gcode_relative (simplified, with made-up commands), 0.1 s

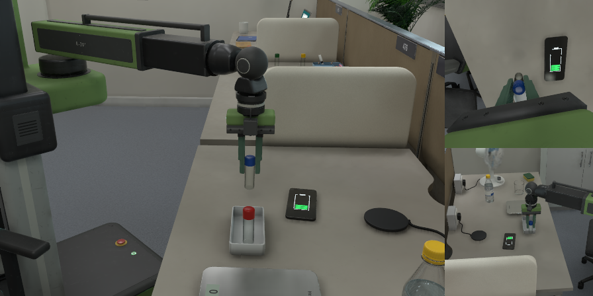R 203 -684 107, 0 0 -100, 71 -71 0, 25. Camera -510 -1401 569, 61 70 -38, 75 -66 -1

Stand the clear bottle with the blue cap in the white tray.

G91 G1 X-15.3 Y-13.6 Z0.0 A0.0 B0.0 C0.0 S19.4
